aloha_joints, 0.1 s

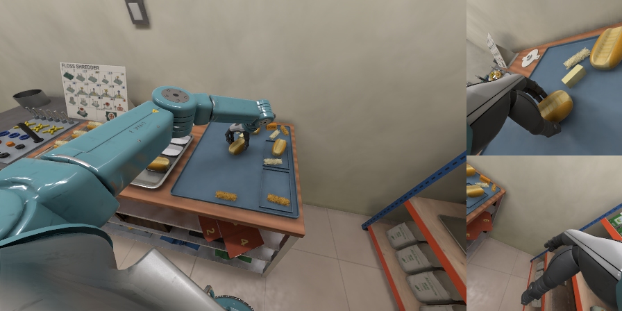R joints 76 57 -31 122 67 -107 45, 482 -299 272, 0 0 -100, 100 0 0, 96, tips 15 -12 123, 21 106 124, 4 106 125. L joints 98 23 -108 58 66 -92 121, 634 307 43, 0 0 -100, -13 -99 0, 60, tips 15 -9 125, 21 -84 125, 4 -84 126. Torso joints 256. Base. Head 32 44. Camera 159 43 494, 61 38 -69, 52 -85 0
[1.705, 0.400, -1.884, 1.015, 1.153, -1.601, 2.118, 0.62, 0.015, -0.009, 0.125, 0.021, -0.084, 0.125, 0.004, -0.084, 0.126, 1.325, 0.999, -0.537, 2.125, 1.163, -1.859, 0.785, 1.00, 0.015, -0.012, 0.123, 0.021, 0.106, 0.124, 0.004, 0.106, 0.125, 0.256, 0.000, 0.000, 0.000, 0.550, 0.768]

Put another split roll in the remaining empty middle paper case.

[1.691, 0.399, -1.884, 1.011, 1.144, -1.588, 2.126, 0.55, 0.015, -0.012, 0.125, 0.021, -0.079, 0.125, 0.004, -0.079, 0.126, 1.326, 0.999, -0.537, 2.125, 1.164, -1.860, 0.785, 1.00, 0.015, -0.012, 0.123, 0.021, 0.106, 0.124, 0.004, 0.106, 0.125, 0.256, 0.000, 0.000, 0.000, 0.547, 0.769]
